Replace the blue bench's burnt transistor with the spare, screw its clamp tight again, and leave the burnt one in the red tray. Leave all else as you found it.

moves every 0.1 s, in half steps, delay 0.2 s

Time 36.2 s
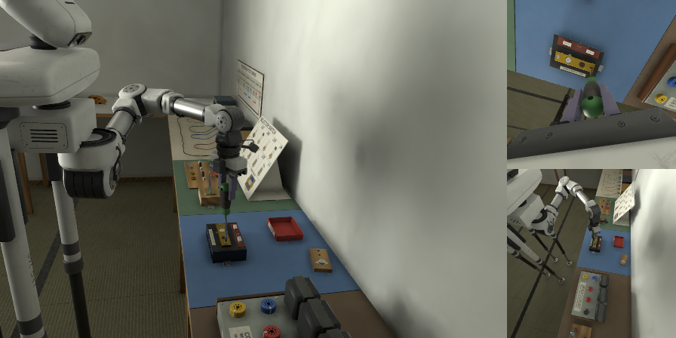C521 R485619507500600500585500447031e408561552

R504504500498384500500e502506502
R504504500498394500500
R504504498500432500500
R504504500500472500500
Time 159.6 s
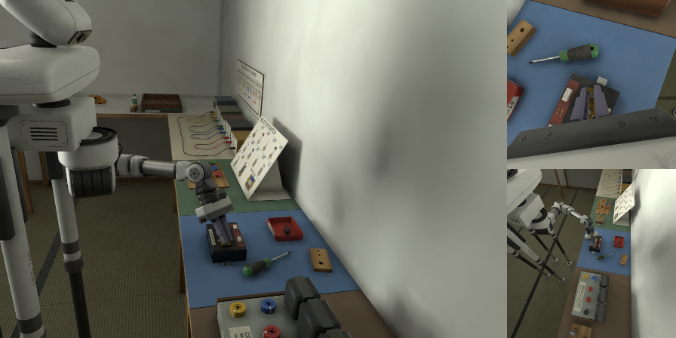C521 R487658506543582463435499424025e375616549

hold
hold
R500498500
R502482502
R504462502500496500500
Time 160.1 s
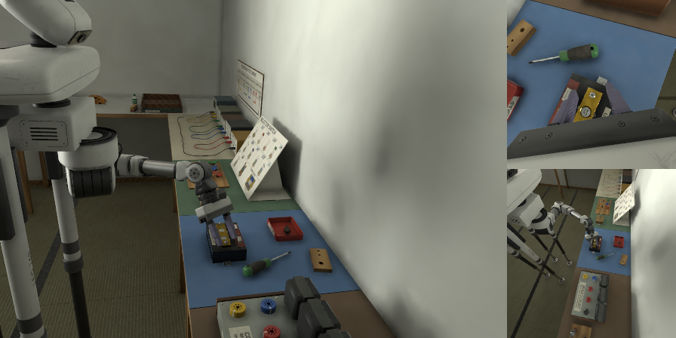C521 R487658506543582463435499424052e375616549

R506454494502486506500
R508460484504474512500
R515480474507456520500
R521500467511440526500e597444531
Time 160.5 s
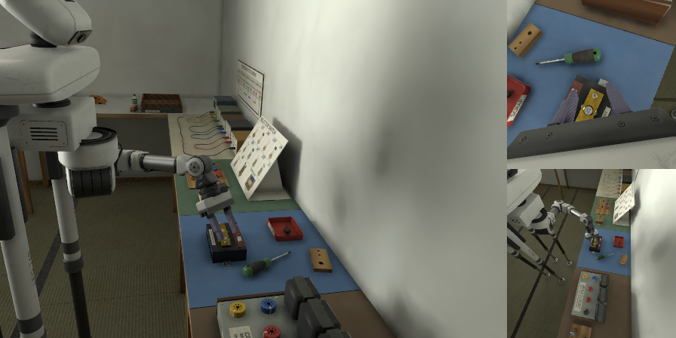C521 R488651505543584467441498420052e379609552

R525510461511428522500e621460523
R525516461514422514500e636478512
R525516461514420502500
R527514461514420490500
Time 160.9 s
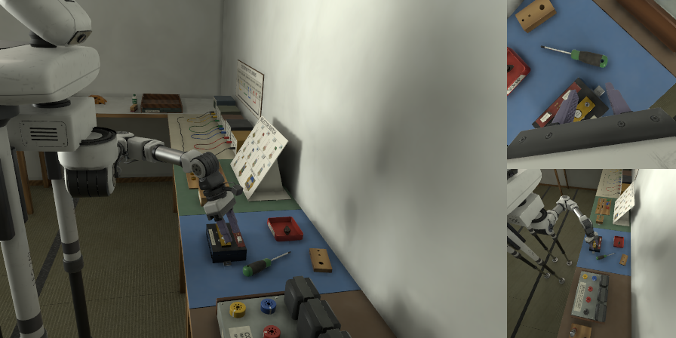C521 R493651498538592493482500402052e403601557

R527514463515424476500
R527514463513428466500e637524460
R525518465511434460500e637496450
R523524467509442458500e636474440
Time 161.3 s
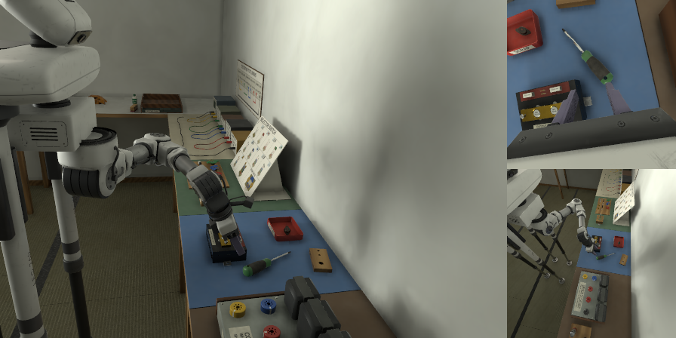C521 R499654491542587526538510408052e433604552

R517530476507460466500e606466447
R508532488505478482500e565478462
R504522496500490494500e528488483
R500510500500498498500e508492496
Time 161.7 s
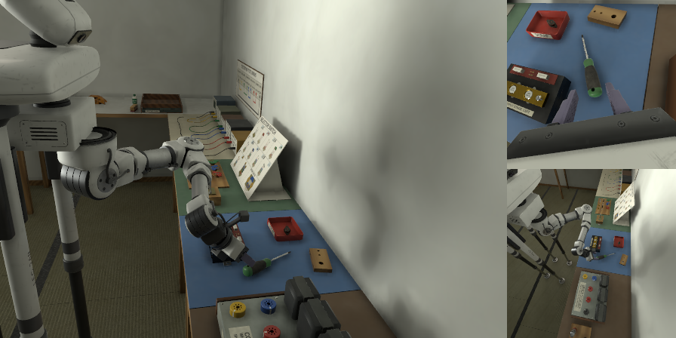C521 R503659485550571549569501427052e455598541

R500502500
hold
R500502500500500500504
R504510506e502486500
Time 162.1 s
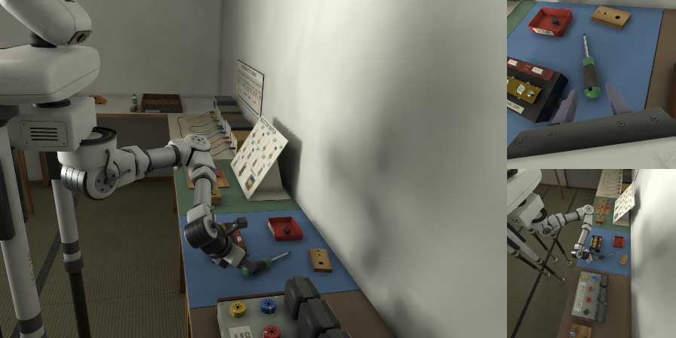C521 R503661485551570550570500429052e457597540

R510522512498502502500e502466500
R516532516e506460498
R519536521e508466494
R519530519500502500500e506478494
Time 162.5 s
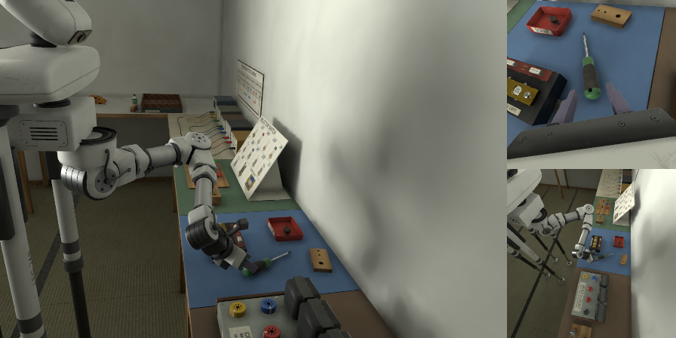C521 R505664487551571549570500428056e457592540

R514518512
R506510506
hold
hold
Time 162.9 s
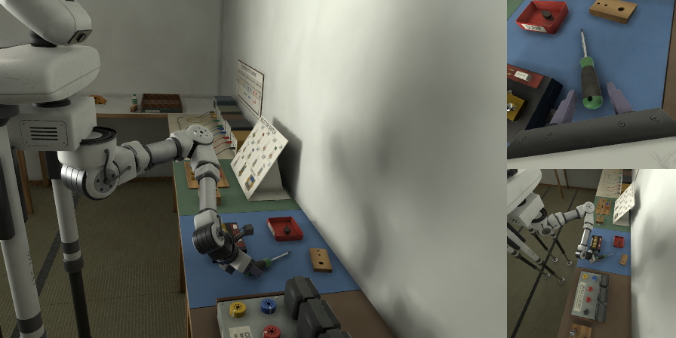C521 R508669490551571549569500428056e458589539

hold
R500500498500500500460
R500500500500500500460
R500500500500500500460
R500500500500500500460
R500500500500500500462
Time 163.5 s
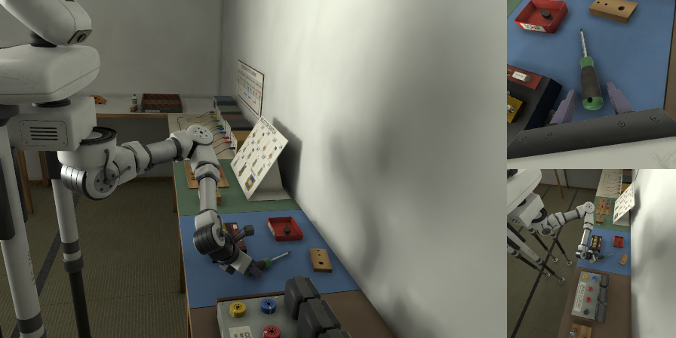C521 R508670490551571549569500428038e458590540

R500500500
R500492500
R498476498498500502500
R496452496492500504500
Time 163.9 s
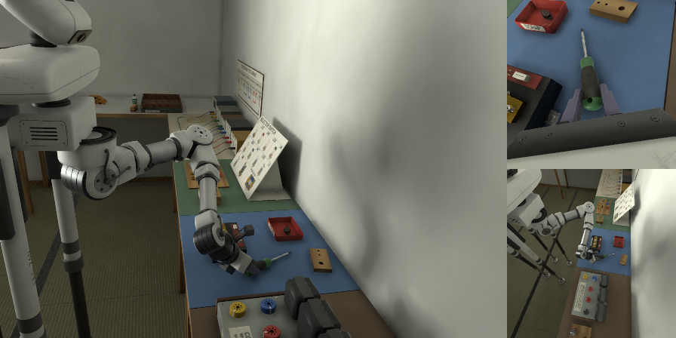C521 R508669490551571549569500428032e458589540

R490428490484498508500
R484414484474496511500
R481408479466494517500
R481412481457492523500
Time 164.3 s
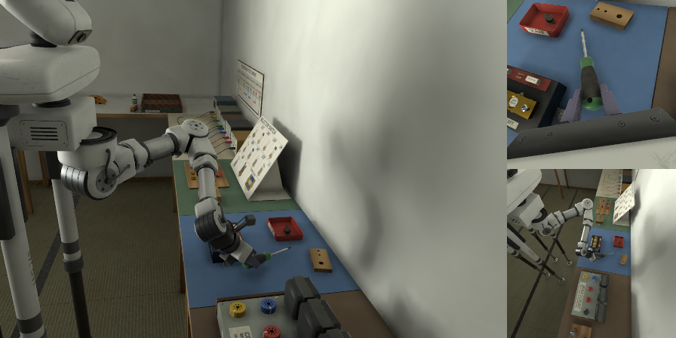C521 R507658488547577543570497429032e450582544

R484418484453490527500
R486426488451490529500
R490430494453490529500
R494436500453490531500
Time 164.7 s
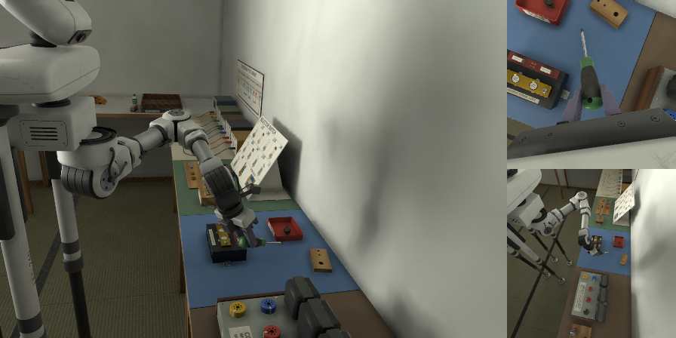C521 R502638484528595514577487438032e437580551

R500442506453488533500
R504448508453488533500
R506454514455488535500
R508462516455490537500
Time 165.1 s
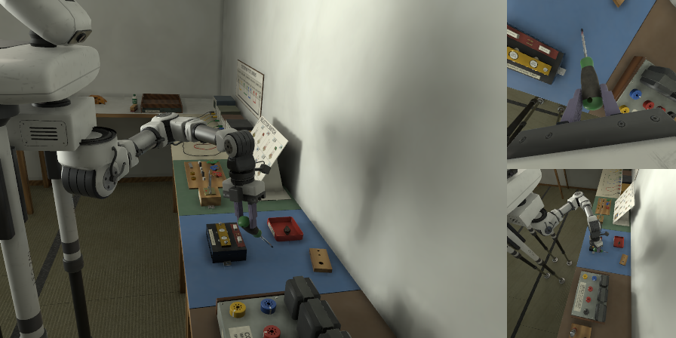C521 R502627484508599485584485448032e432585553

R511474518457490537500
R511494520459490535500
R511522520465492533500
R510540516473494525500
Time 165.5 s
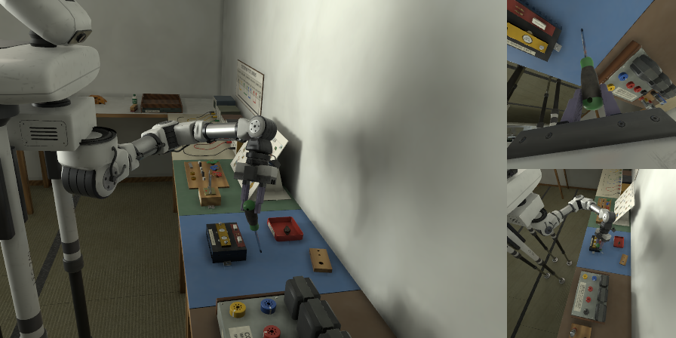C521 R504619488484585450592494460032e434593552

R506548508486498514500
R502540502494500506500
R500520500e500518498
Re502510498
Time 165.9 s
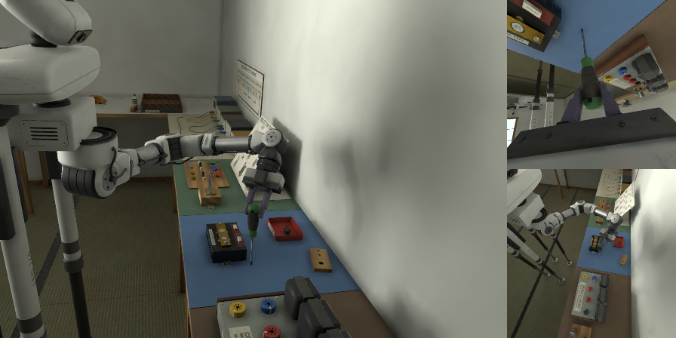C521 R505628490475575438593500463032e435601551

hold
hold
R500502500500500500507
R500506500
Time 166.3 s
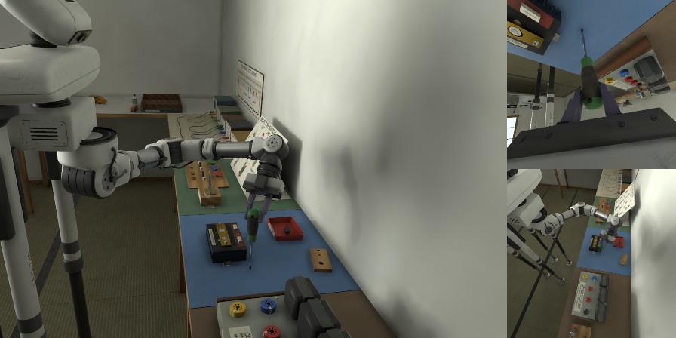C521 R505629491475575438593500463032e436603551

R500510500
R500512500
R500500500
hold
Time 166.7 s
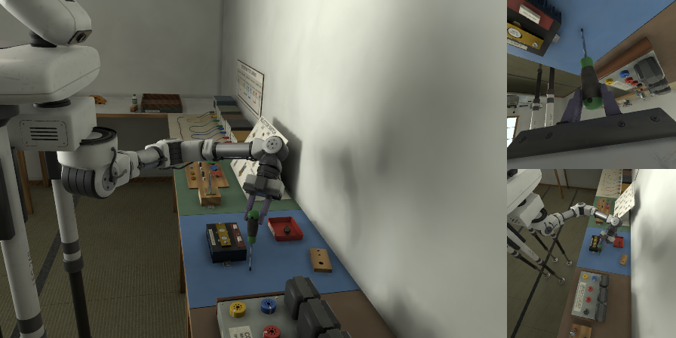C521 R505630491475575438593500463033e436603551

R500500500500500500507
hold
hold
hold
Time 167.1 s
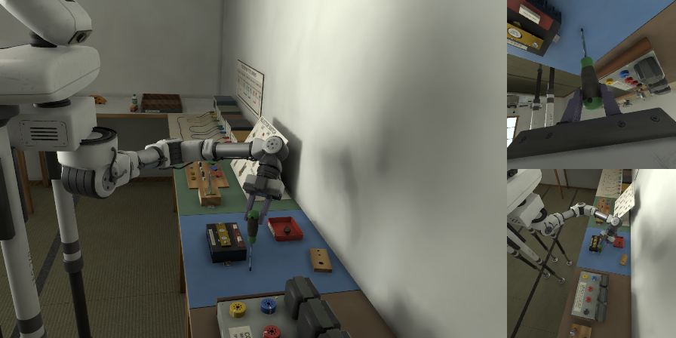C521 R505630491475575438593500463033e435603551

R500504500
R500506500504500498500
R500508500516500494500
R502510502530500489500
R502512502536500485500
R500512502538500485507
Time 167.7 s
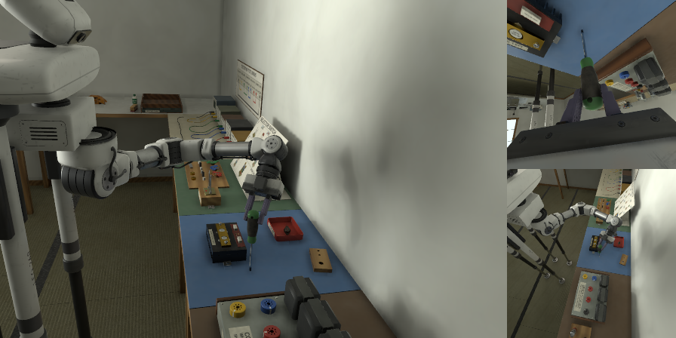C521 R505630491477579444593500463033e435600551

R500512502538500485500
R502512502538500485500
R502510502538500485500
R502510502536500485500
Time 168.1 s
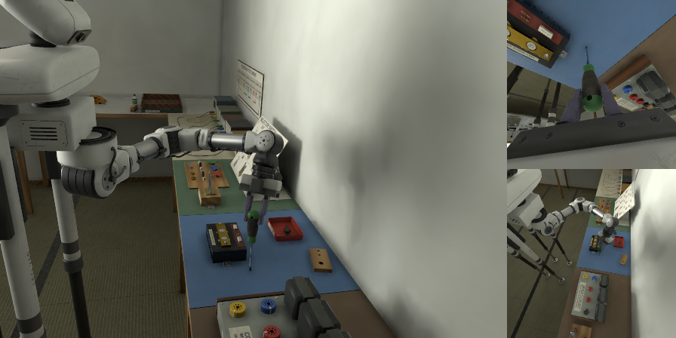C521 R505631491487593467593500463033e435589552

R500510502536500485500
R500510502534500487500
R502508502522500491507
hold
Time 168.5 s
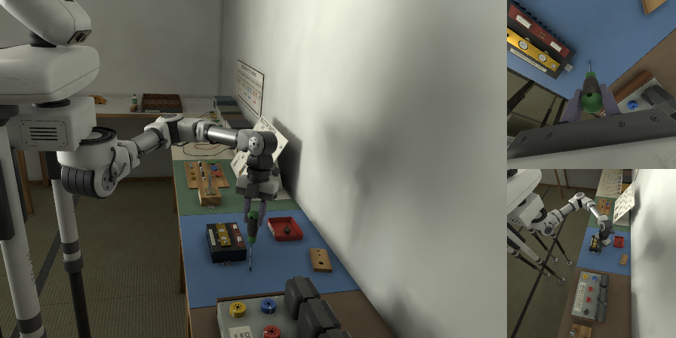C521 R505632492497600493593500463032e437580550

R500504500502500500500
hold
hold
hold
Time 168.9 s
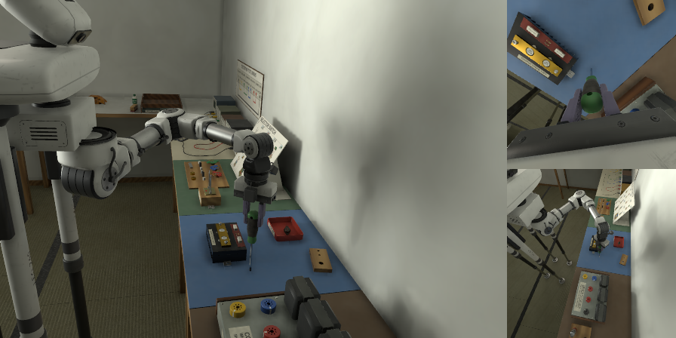C521 R506632492500600499593500463032e438578550

R500488500500500500490
R500468500e500488498
R498442502502498500500e500478496
R494424506500494502500
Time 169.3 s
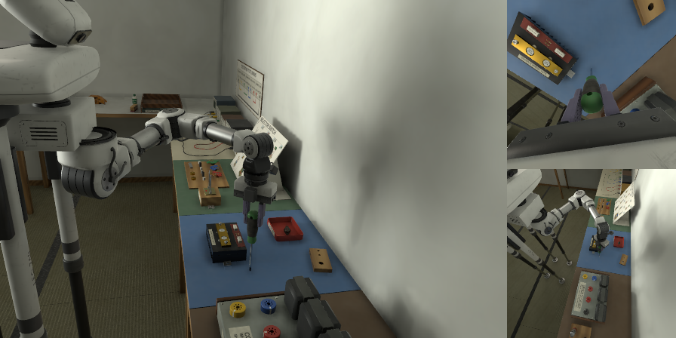C521 R506630492500600499593500463031e438577550

R481424519500482502500
R467436535500464500500
R446460553500444500500
R434482566500430500500
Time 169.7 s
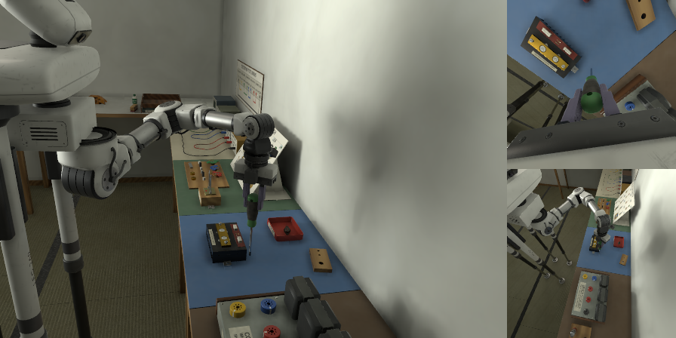C521 R502614496500600500597500476031e432570550

R432498572500428500500
R436504564500434502500
R455512545500454502500
R475518525502474502500
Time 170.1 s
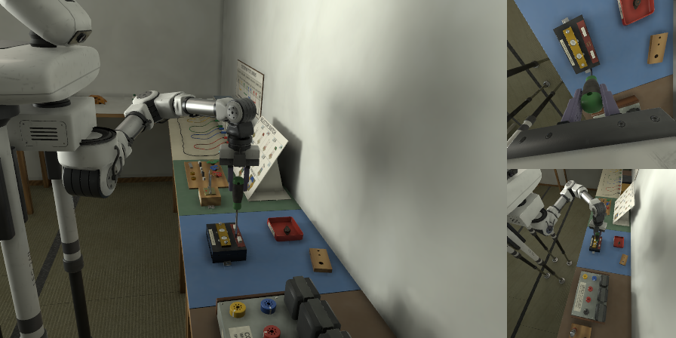C521 R489612508500600500598500521031e411566554

R492514510
R498504502500498500500
R500500500
hold
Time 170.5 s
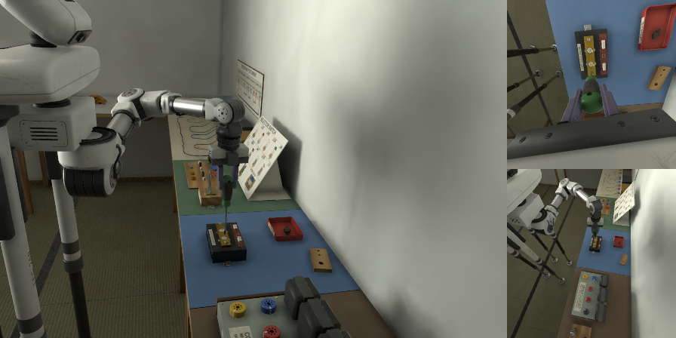C521 R484615513499600501593501538031e406566554

R502500498
R504504484e510506502
R507506472
R507506472
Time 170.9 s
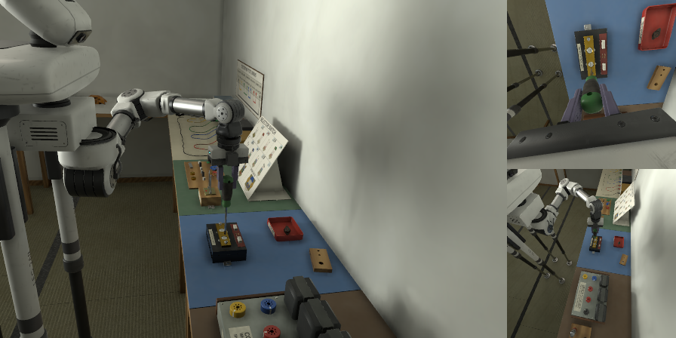C521 R485615512500600500593500538031e407567554

R501504482498500498500
R498504492
R500506498
R500512500
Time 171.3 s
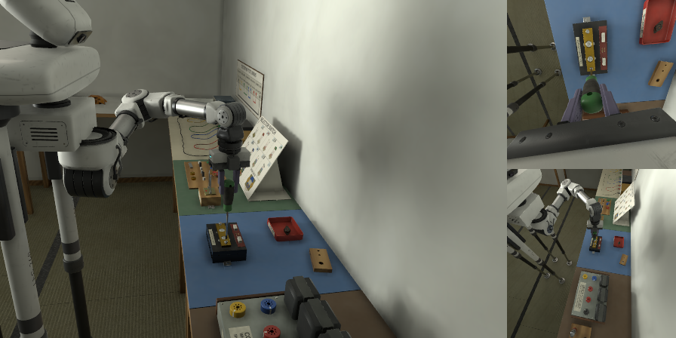C521 R485616507501600500593500538031e409567554

R500516500500508500500
R500510498502546500500
R500508498502588500500
R498508498502610500500e512548510
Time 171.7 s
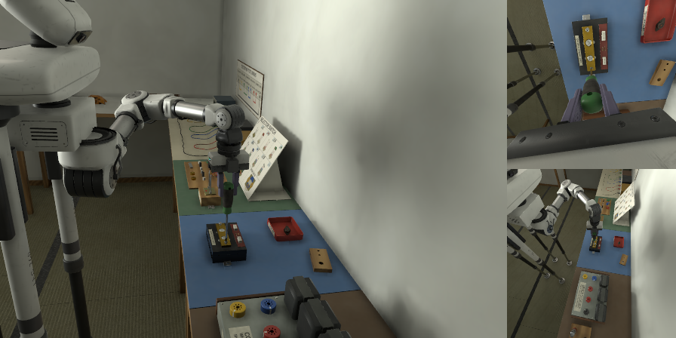C521 R485618507501600500595500532031e410569555

R498508500500614500500
R498508500500616500500e500518504
R496508502500616500500e498508500
R496508498502616500500e496500500
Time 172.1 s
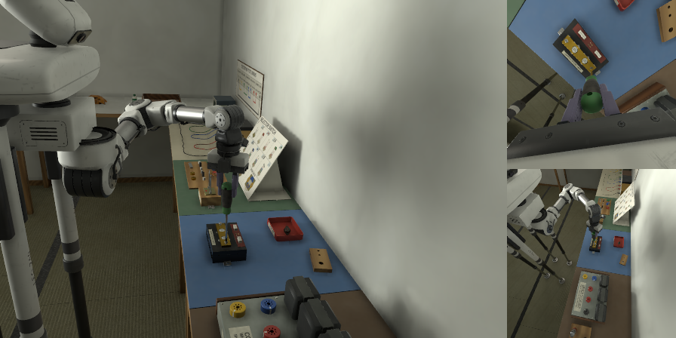C521 R485618507501600500585500447031e411575556

R498508500502614502500e498502502
R498508504500614502500e500504500
R498508504500616502500e494496500
R498508502502616502500e500506502
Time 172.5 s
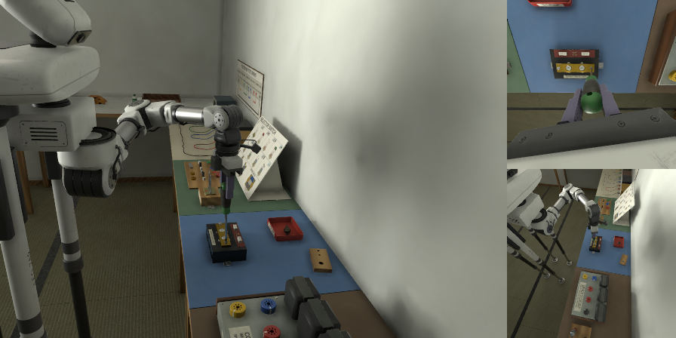C521 R485618507501600501528500404031e411575556

R498508502502616502500e498498500
R498508504502616502500e500504500
R500508504502616502500e504512502
R500508504502616502500e502500500
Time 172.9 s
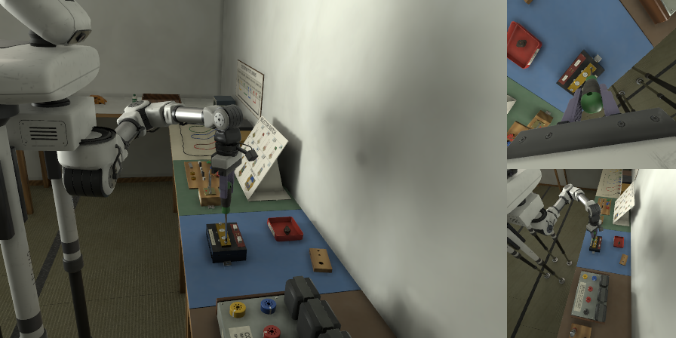C521 R485618508501600500447500415031e410575556

R502508504502614502500e502506502
R498508502504614500500e498492498
R500508502504616500500e500498500
R500508502504616500500e502496498
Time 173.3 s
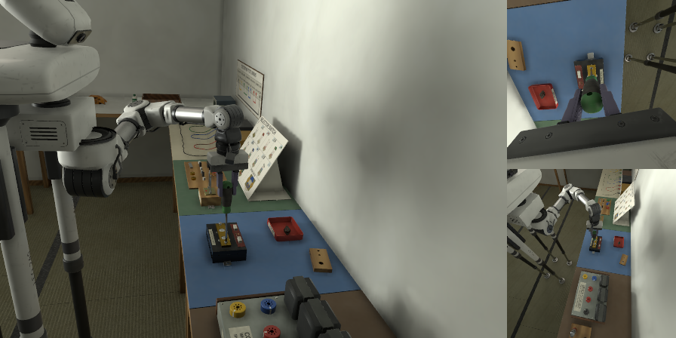C521 R485618508501600499402501483031e410576556

R504508502504616502500e506498500
R504508502504616502500e510512502
R502508500504616500500e504502500
R502508502502614500500e502502500
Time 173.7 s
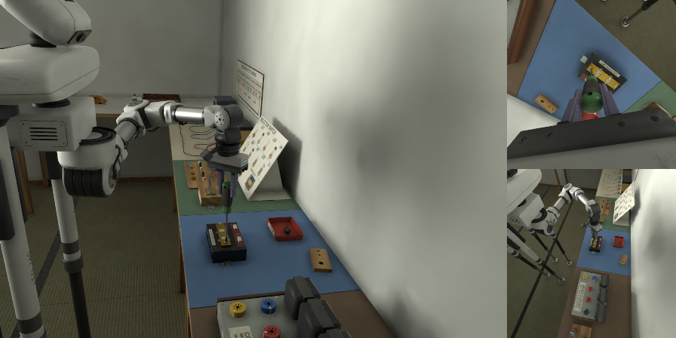C521 R485618508501600499422501562031e411576556

R502508502502606500500e508512500
R502508502502570500500
hold
hold
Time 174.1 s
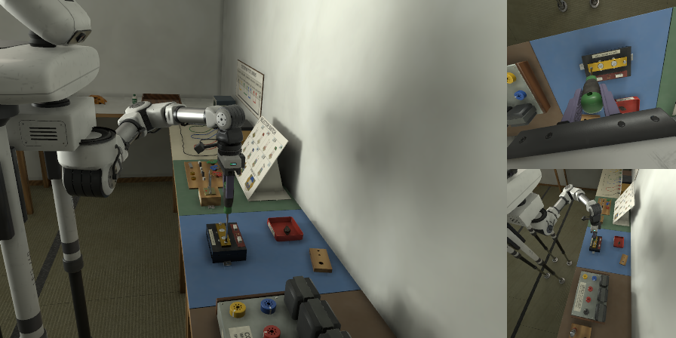C521 R486618508500600499487501599031e412578556

hold
R500502500
R500496498502494500500
R498494498502456500500
R498496500500412500500
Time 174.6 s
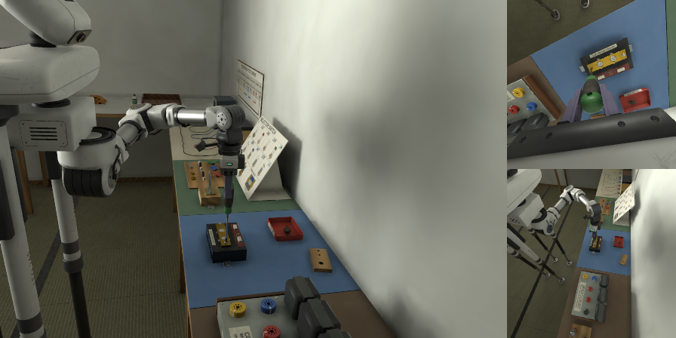C521 R486618508500600499492501600031e412577556

R496498502498392500500
R500500502498388502500
R502500502498388502500e486452490
R498500502498388500500
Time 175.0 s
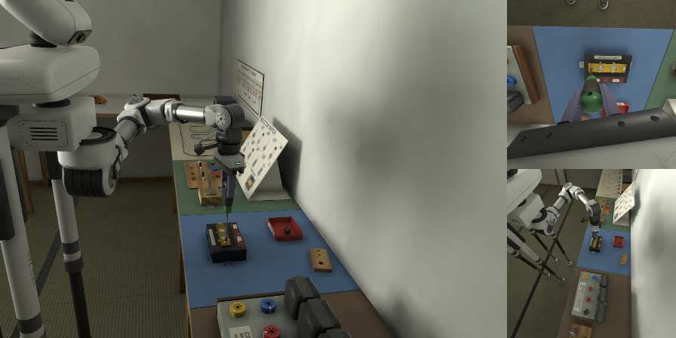C521 R485618508500600500435500576031e410570555

R496498498500388500500
R498498502498388502500e492474492
R500500502498388502500e496488496
R498500500498388500500e498502500
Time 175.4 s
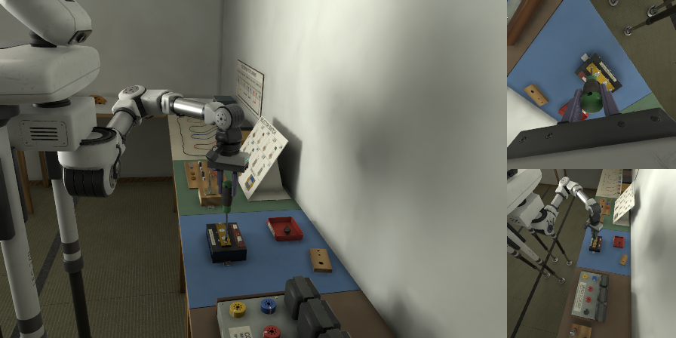C521 R485617508500600500400500504031e407561552

R496500496500388500500e498500500
R496500498498388500500e500504500
R498500498498388500500e498500500
R500500498498386500500e502500500
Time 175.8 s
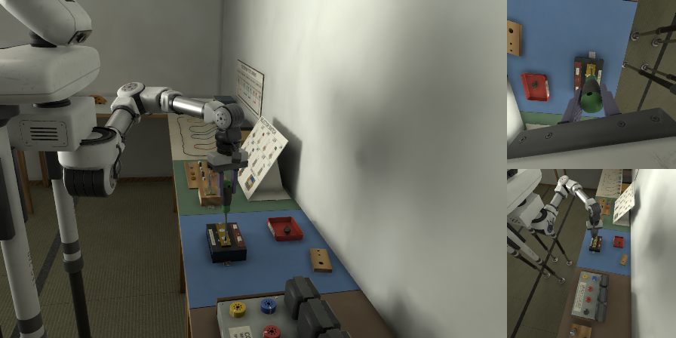C521 R484617508500600500429500430031e407561552

R502500498498386502500e504496498
R502500498498388502500e504500500
R500500496500388500500e500498500
R500500496500388500500e504510504
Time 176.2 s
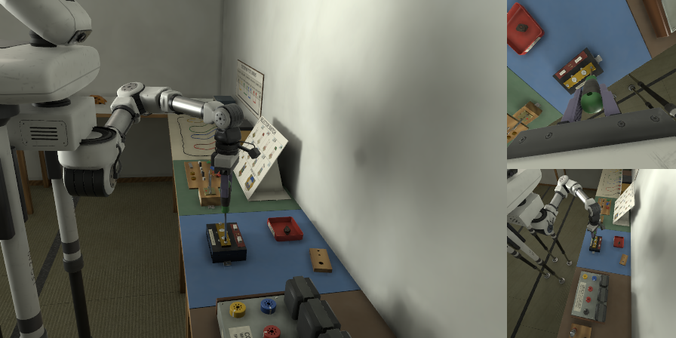C521 R485617508500600500504500400031e407561552

R500500498498388500500e500500500
R502500498498388500500e504502500
R504500500498386502500e504496498
R504500500498386502500e506506502
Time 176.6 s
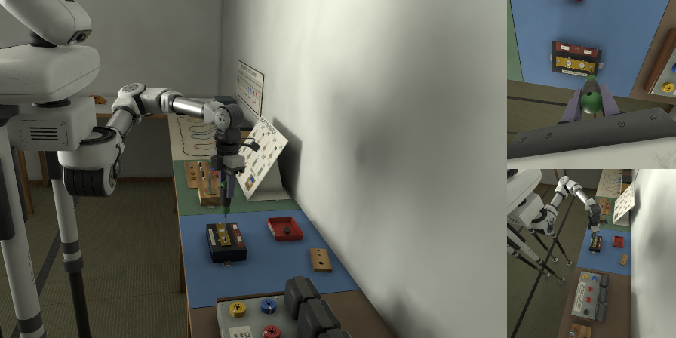C521 R485618507500600500576500435031e407561552

R500500500498388500500e500496498
R500500500498396500500
R500504502498434500500
R502508500500482502500
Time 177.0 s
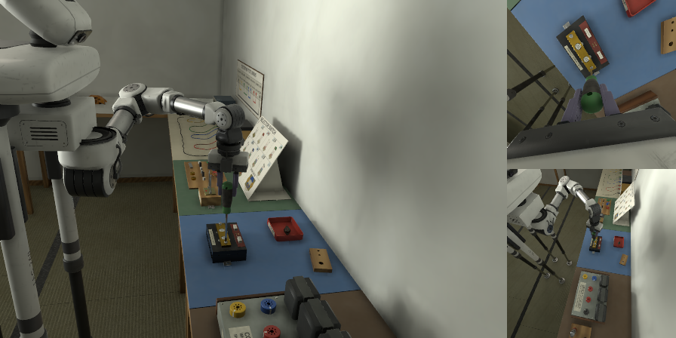C521 R485618507500600500599500511031e407559552

R502508500500542502500
R496506500500588500500
R496506500500608500500e508552516
R496506498502614500500e508540512
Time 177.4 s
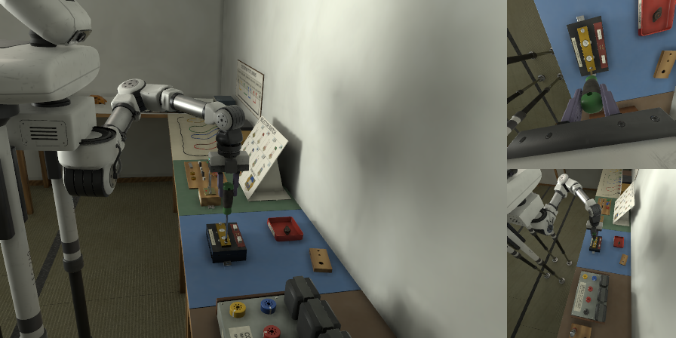C521 R485618507500600500600500509031e408561552

R498506498502614502500
R498506502500614502500
R498506502500614502500
R494506504500616500500
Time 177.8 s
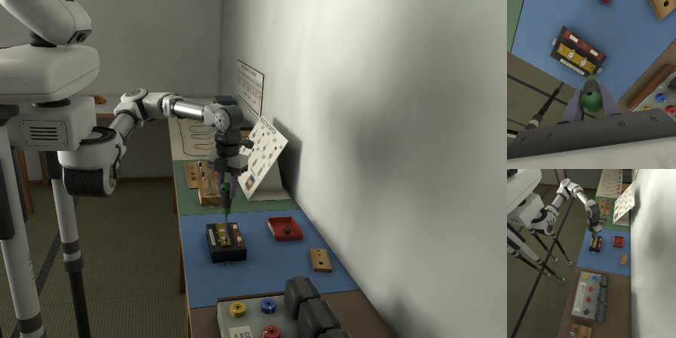C521 R485618507501600501568500427031e410569555

R496506504500616500500e504536506
R498506502502614502500e502510502
R500506502502614502500
R500506502502614502500e502500500
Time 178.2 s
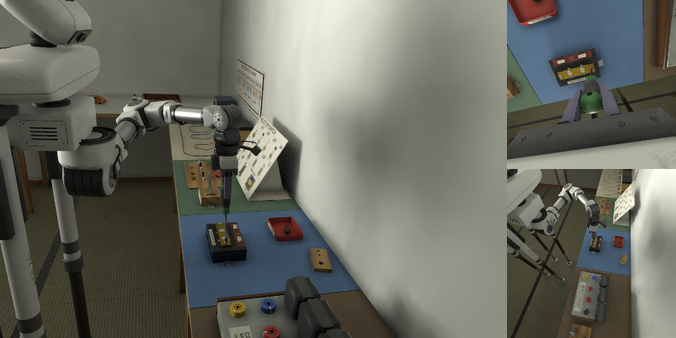C521 R485618508501600500502500400031e410575556

R500506502502616502500e500496500
R498506502502616500500e504502498
R498506502502614500500e500496498
R502506502502614502500
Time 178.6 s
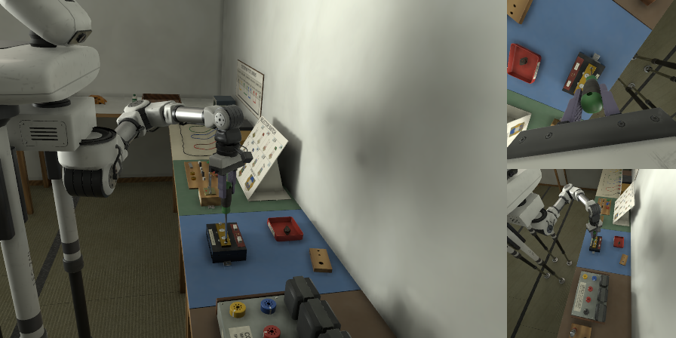C521 R485618508501600500421501439031e410576556

R502506502502614502500e506504500
R504506502502614502500e504498500
R500506502502614500500e504500498
R502506500502616500500e502492498
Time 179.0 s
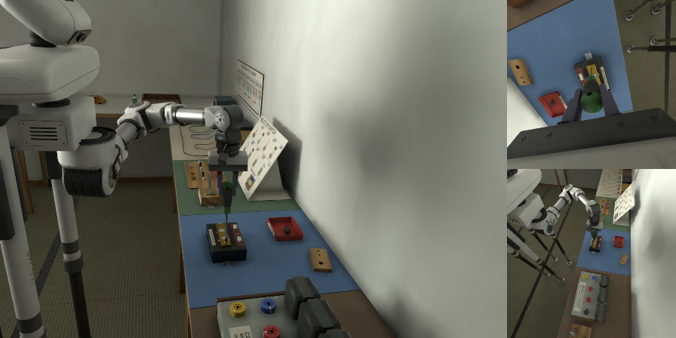C521 R485618508501600500400501505031e411576556

R502506500502616500500
R502506500502614500500e504502500
R502506498502614500500e500500502
R498506498502608498500
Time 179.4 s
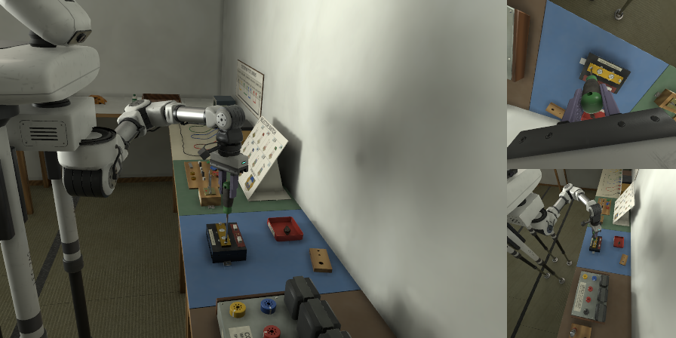C521 R486618508500600499437501577031e411576556

R500506498502570500500
hold
hold
R498506500500502500500
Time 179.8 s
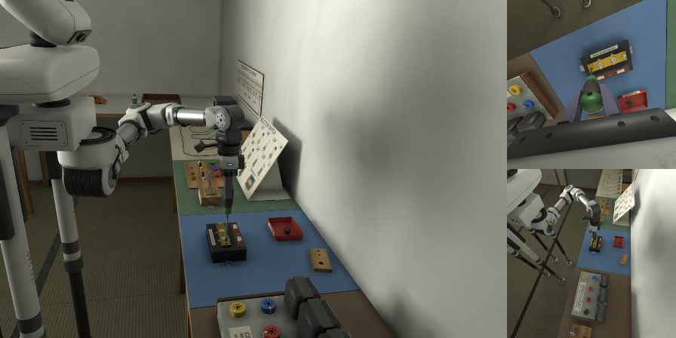C521 R486618508500600500492500600031e413577556

hold
R500504500
R500500500
R498496500500494500500
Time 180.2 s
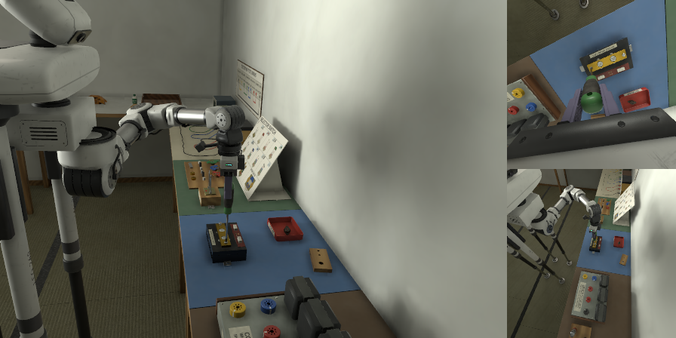C521 R486618508500600500493500600031e412577556

R498494500500456500500
R500496504498414502500
R500498502498392502500e486454492
R498500502498388500500
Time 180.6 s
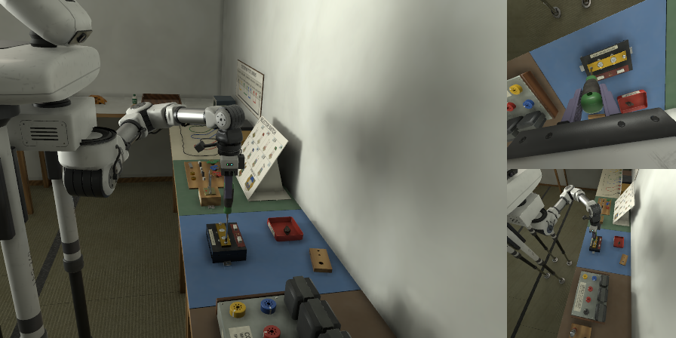C521 R485618508500600500471500596031e411574556

R498498500500388500500
R496500500498388500500
R498500500498388500500
R500500500498386502500e496480494
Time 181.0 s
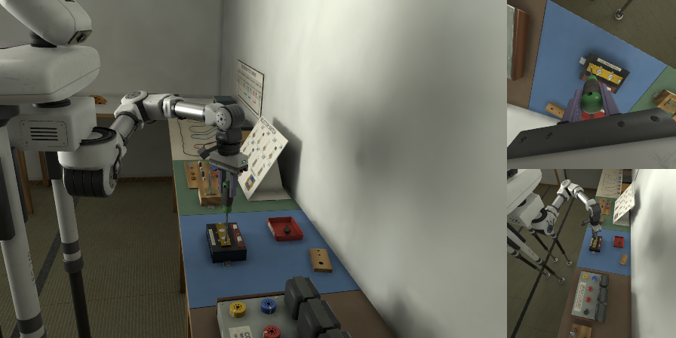C521 R485618508500600500410500544031e408564553

R500500502498386502500e498486496
R496500500498388500500e496506502
R496498498500388500500e496494498
R500500496500388502500e504504502
